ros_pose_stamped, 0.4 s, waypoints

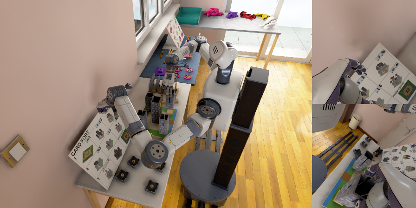R 369 -47 205, -1 -1 -100, -19 98 -1, 49, tips 15 14 124, 23 78 125, 7 78 125, -10 43 56, -22 42 51. L 550 373 297, 0 0 -100, -99 13 0, 74, tips 15 -3 124, 24 -91 126, 7 -91 125, -10 -40 66, -21 -39 59. Base. Camera -45 977 1060, 35 -67 -65, -90 -44 -2
right_pose: {position: {x: 0.3689, y: -0.0472, z: 0.2053}, orientation: {x: 0.097, y: -0.995, z: 0.003, w: 0.006}}
right_gripper: {position: 0.0493}
right_thumb: {thumb_x: 0.0150, thumb_y: 0.0139, thumb_z: 0.1242}
right_index: {index_x: 0.0235, index_y: 0.0781, index_z: 0.1254}
right_middle: {middle_x: 0.0068, middle_y: 0.0784, middle_z: 0.1251}
right_ring: {ring_x: -0.0099, ring_y: 0.0431, ring_z: 0.0556}
right_little: {little_x: -0.0220, little_y: 0.0420, little_z: 0.0505}
left_pose: {position: {x: 0.5502, y: 0.3734, z: 0.2971}, orientation: {x: -0.658, y: 0.753, z: -0.001, w: 0.001}}
left_gripper: {position: 0.0737}
left_thumb: {thumb_x: 0.0150, thumb_y: -0.0026, thumb_z: 0.1242}
left_index: {index_x: 0.0235, index_y: -0.0913, index_z: 0.1255}
left_middle: {middle_x: 0.0066, middle_y: -0.0913, middle_z: 0.1254}
left_ring: {ring_x: -0.0097, ring_y: -0.0397, ring_z: 0.0661}
left_little: {little_x: -0.0214, little_y: -0.0387, little_z: 0.0592}
base: {forward: 0.0000, left: 0.0000, turn_left: 0.000}

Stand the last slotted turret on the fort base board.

right_pose: {position: {x: 0.3687, y: -0.0476, z: 0.1672}, orientation: {x: 0.097, y: -0.995, z: 0.003, w: 0.005}}
right_gripper: {position: 0.0349}
right_thumb: {thumb_x: 0.0157, thumb_y: 0.0229, thumb_z: 0.1232}
right_index: {index_x: 0.0230, index_y: 0.0730, index_z: 0.1250}
right_middle: {middle_x: 0.0066, middle_y: 0.0739, middle_z: 0.1243}
right_ring: {ring_x: -0.0100, ring_y: 0.0433, ring_z: 0.0554}
right_little: {little_x: -0.0216, little_y: 0.0420, little_z: 0.0505}
left_pose: {position: {x: 0.5502, y: 0.3734, z: 0.2965}, orientation: {x: -0.658, y: 0.753, z: 0.000, w: 0.001}}
left_gripper: {position: 0.0736}
left_thumb: {thumb_x: 0.0151, thumb_y: -0.0023, thumb_z: 0.1242}
left_index: {index_x: 0.0235, index_y: -0.0915, index_z: 0.1255}
left_middle: {middle_x: 0.0066, middle_y: -0.0915, middle_z: 0.1255}
left_ring: {ring_x: -0.0097, ring_y: -0.0397, ring_z: 0.0662}
left_little: {little_x: -0.0213, little_y: -0.0388, little_z: 0.0591}
